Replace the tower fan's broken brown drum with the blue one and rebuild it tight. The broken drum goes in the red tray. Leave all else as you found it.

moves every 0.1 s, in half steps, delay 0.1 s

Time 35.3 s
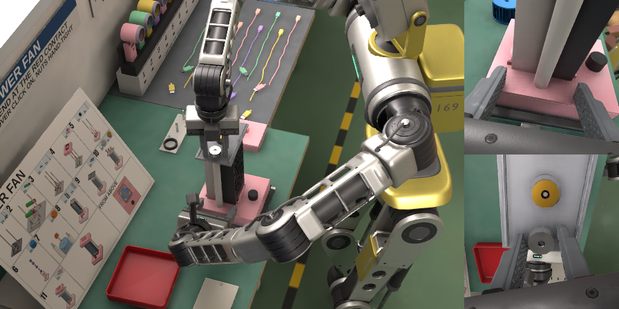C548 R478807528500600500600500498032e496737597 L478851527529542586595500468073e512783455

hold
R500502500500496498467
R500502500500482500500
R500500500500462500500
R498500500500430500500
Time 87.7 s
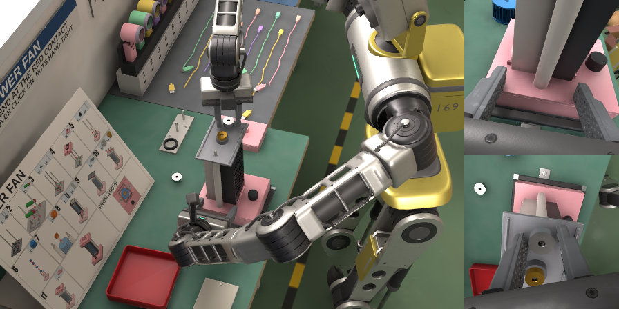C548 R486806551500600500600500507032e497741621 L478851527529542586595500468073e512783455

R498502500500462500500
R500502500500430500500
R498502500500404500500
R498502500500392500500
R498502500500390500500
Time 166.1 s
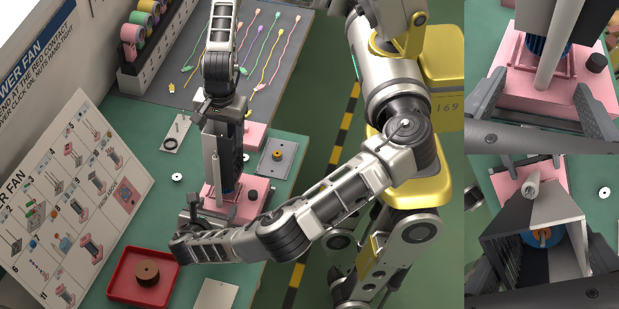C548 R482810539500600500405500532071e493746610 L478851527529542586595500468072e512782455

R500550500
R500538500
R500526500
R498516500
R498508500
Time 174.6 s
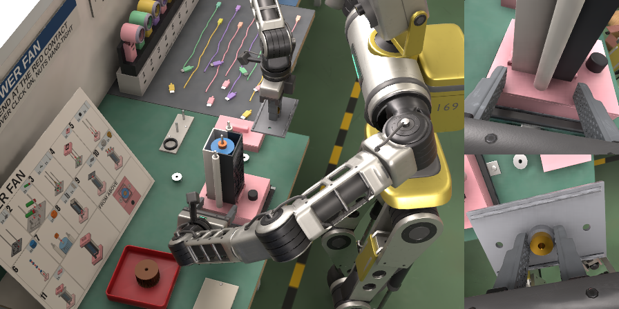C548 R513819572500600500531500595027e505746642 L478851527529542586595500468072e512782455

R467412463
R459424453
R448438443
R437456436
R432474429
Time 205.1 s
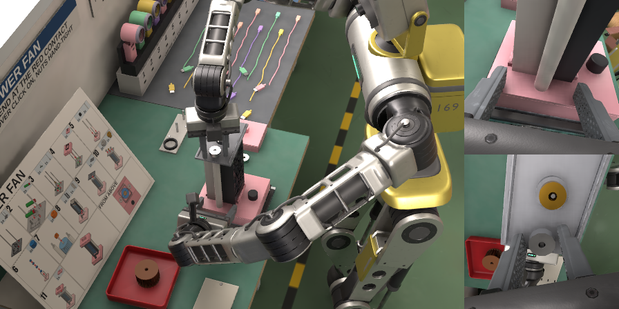C548 R478807528500600500599500515032e494740598 L478851528529541587595500468072e512783455

R500500500500392500500
R498500500502390500500
R498502500502388500500
R498502500500388500500
R498500500500390500500
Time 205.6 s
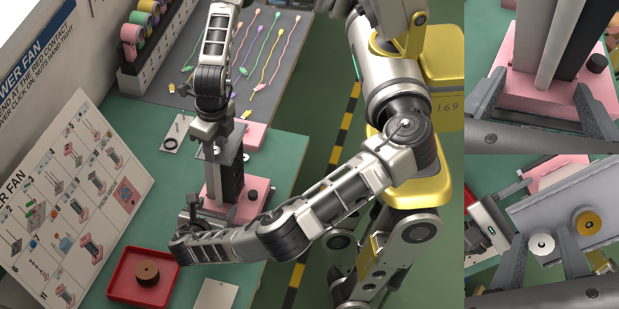C548 R478807528500600500543500590032e493744598 L478851528529541587595500468072e512783455

R498500500500390500500
R500500500500388500500
R498502500500388500500
R498502500500388500500
R500502500500390500500
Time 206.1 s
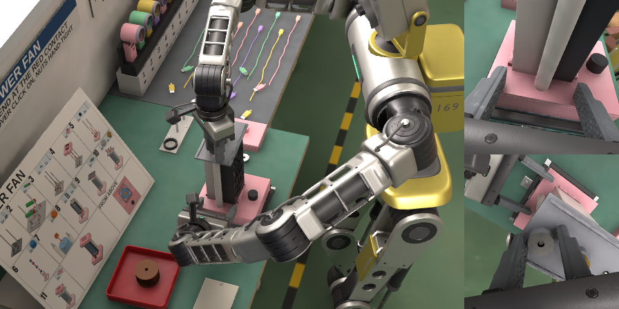C548 R478807528500600500443500582032e493748599 L478851528529541587595500468072e512783455

R500500500500390500500
R498500498500388500500
R498502500502388500500
R500502500502388500500
R500500500500390500500
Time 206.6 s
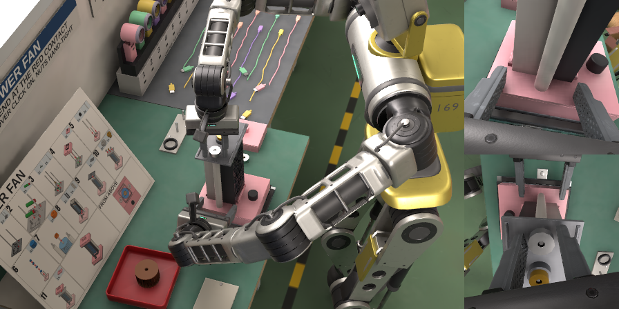C548 R478807528500600500400500492032e492751599 L478851528529541587595500468072e512783455

R498500500500390500500
R498502500500388500500
R498502500500388498500
R498500500500390500500
R498500500500390500500
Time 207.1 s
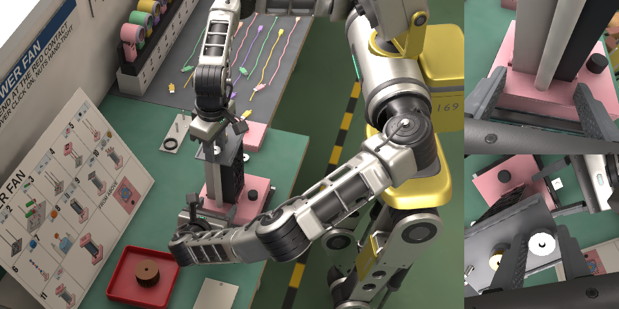C548 R478807528500600500457500410032e492753599 L478851527529541587595500468072e512783455

R500502500502388500500
R500502498502388500500
R500500498500388500500
R498500500500390500500
R498500502500390500500
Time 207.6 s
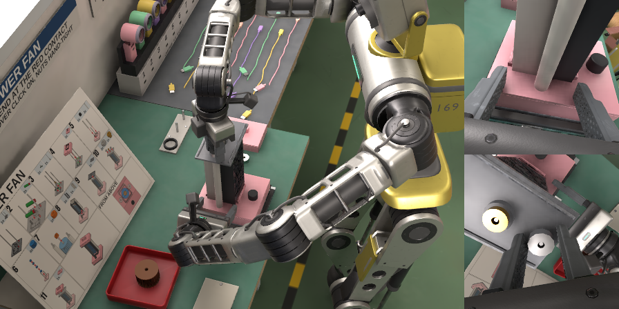C548 R478807528500600500556500417032e492755599 L478851527529541587595500468072e512783455

R498502500500396500500
R498502500500434500500
hold
hold
hold
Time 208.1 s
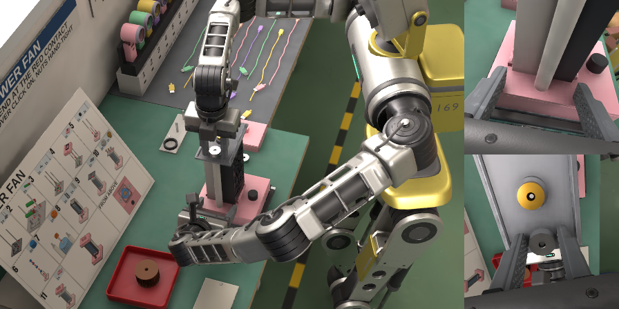C548 R478807528500600500596500474032e492756599 L478851528529541587595500468072e512783455

hold
hold
hold
R498502498
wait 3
R498500500500516500468e500492498
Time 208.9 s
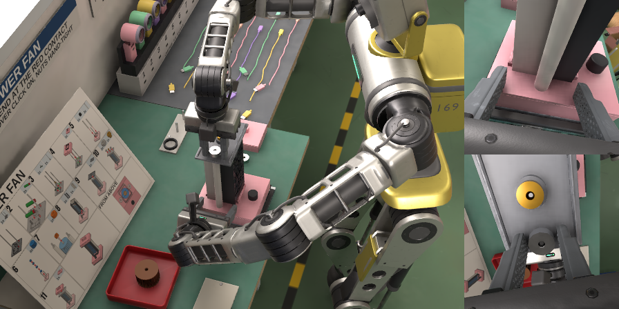C548 R478807528500600500596500473032e492756599 L478851528529541587595500468072e512783455

R498500500500538500500
R500500500500570500500
R498502502500598500500
R500502500500608500500
R500502500500610500500
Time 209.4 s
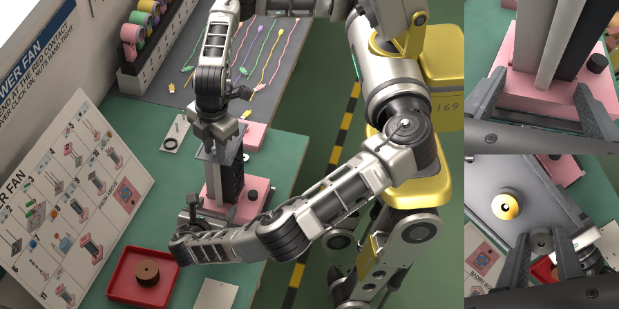C548 R478807528499600500565500424024e492754599 L478851527529541587595500468072e512783455

R500502500500612500500
R500502500500612500500
R500502500498610500500
R500502500498610500500
R500502500498612500500
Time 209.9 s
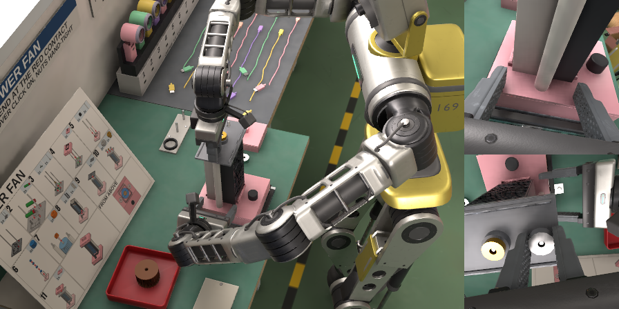C548 R478807528500600500467500406024e492753599 L478851527529541587595500468072e512783455

R500502498498612500500e502486502
R498502498498612500500
R498502498498612500500
R498502498498610500500
R498502498498610502500
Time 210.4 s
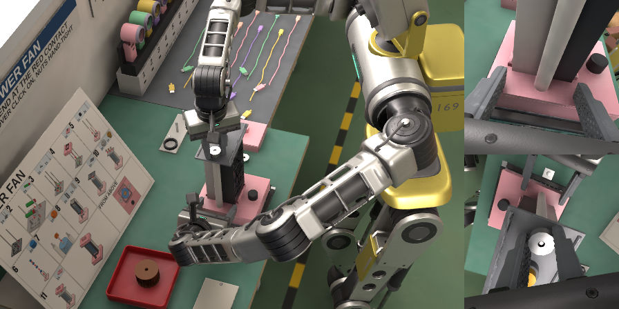C548 R478807528500600501402500482024e492751599 L478851528529541587595500468072e512783455

R498502498498612502500
R498502498500612502500
R498502498500612502500
R496500497500612502500
R496500497500610502500
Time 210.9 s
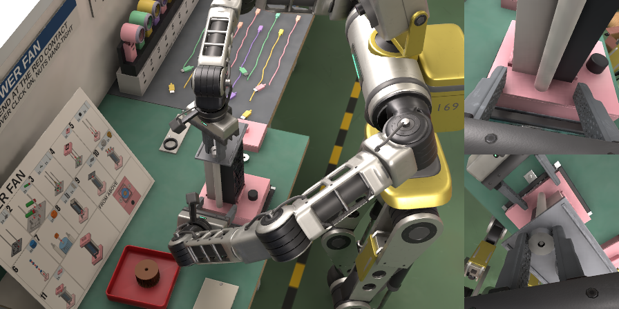C548 R478807528501600500435500576024e492749599 L478851528529541587595500468072e512783455

R496502499500610502500
R496502499500612502500
R496502499500612502500
R496502499500612502500
R496500499500612500500e505480497
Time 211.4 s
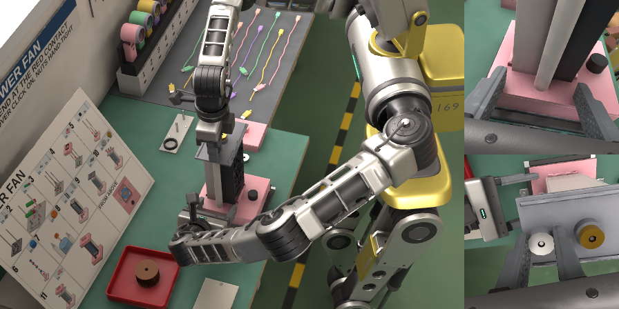C548 R478807528500600500532500595024e493746598 L478851527529541587595500468072e512783455

R496500499500612500500
R496502499502612500500
R498502502502610500500
R498502502500604500500
R498502502500566500500
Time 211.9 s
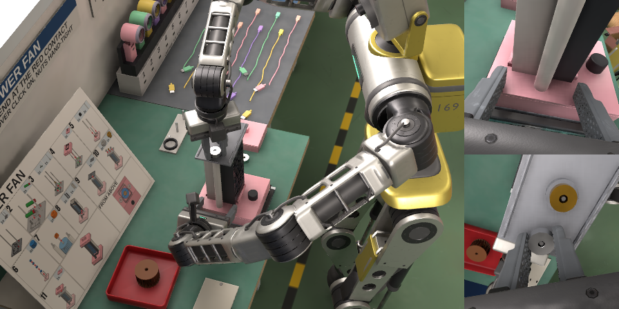C548 R478807528500600500598500520024e494742598 L478851527529541587595500468072e512783455

hold
hold
hold
R498500502500482500510
R498500502502460500508
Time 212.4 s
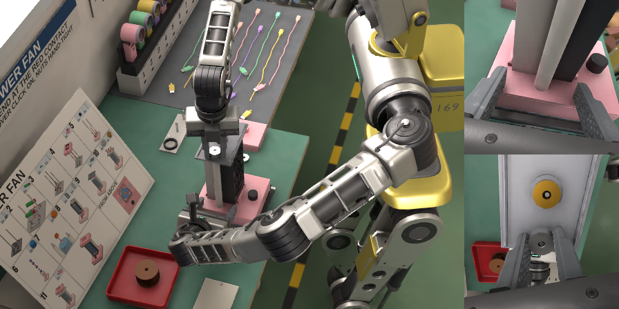C548 R478807528500600500600500502024e494741597 L478851527529541587595500468072e512783455

R498502500500430500500
R500502498500404500500
R500500500500392500500
R500500500500388500500
R498502500500388500500
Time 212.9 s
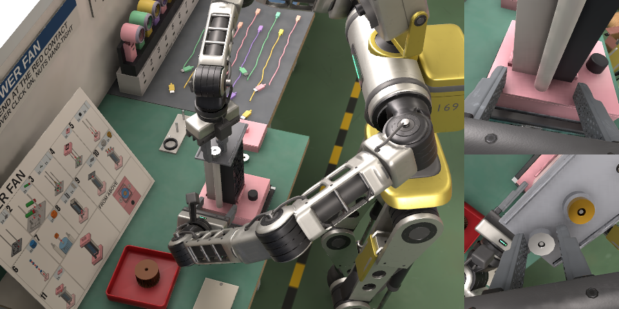C548 R478807528500600500569500573032e494744598 L478851528529541587595500468072e512783455

R498502500500388500500
R498502500500390500500
R498500500500390500500
R498500500500388500500
R498500500500388500500
